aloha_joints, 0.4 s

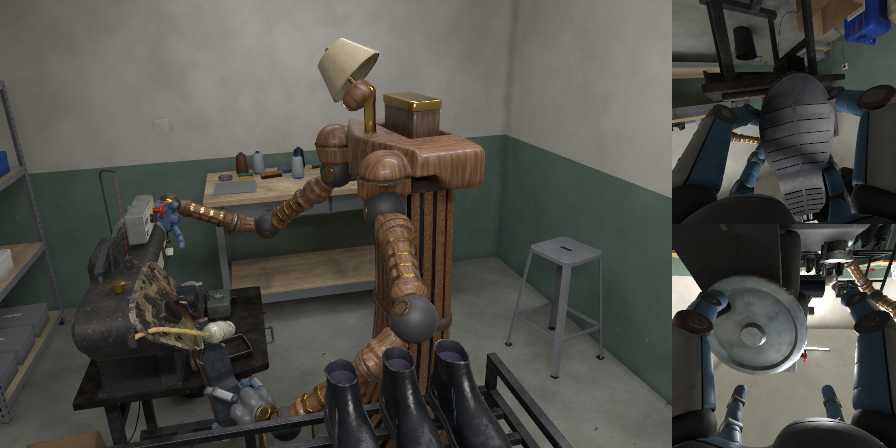R joints 50 48 -42 81 121 -84 -109, 764 -257 1167, 17 99 0, -69 12 71, 195, tips 0 -110 179, 110 0 179, 0 110 179, -110 0 179. L joints 81 79 -131 92 1 43 -3, 602 345 827, 40 -86 -31, 65 51 -57, 96, tips 0 78 178, 37 -8 177, 0 -37 178, -77 14 178. Torso joints 324. Base. Camera 635 1615 1823, -26 -90 -36, -96 29 -4
[1.412, 1.375, -2.285, 1.610, 0.010, 0.750, -0.046, 0.49, 0.000, 0.078, 0.178, 0.037, -0.008, 0.177, 0.000, -0.037, 0.178, -0.077, 0.014, 0.178, 0.879, 0.834, -0.741, 1.406, 2.109, -1.463, -1.910, 1.00, 0.000, -0.110, 0.179, 0.110, 0.000, 0.179, 0.000, 0.110, 0.179, -0.110, 0.000, 0.179, 0.324, 0.000, 0.000, 0.000]

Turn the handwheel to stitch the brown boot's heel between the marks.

[1.422, 1.370, -2.279, 1.615, -0.011, 0.752, -0.083, 0.41, 0.001, 0.043, 0.172, 0.001, 0.020, 0.154, 0.001, 0.004, 0.155, -0.036, -0.023, 0.169, 0.809, 0.985, -0.700, 1.306, 2.151, -1.437, -1.867, 1.00, 0.000, -0.112, 0.177, 0.110, 0.000, 0.179, 0.000, 0.110, 0.179, -0.110, 0.000, 0.179, 0.324, 0.000, 0.000, 0.000]
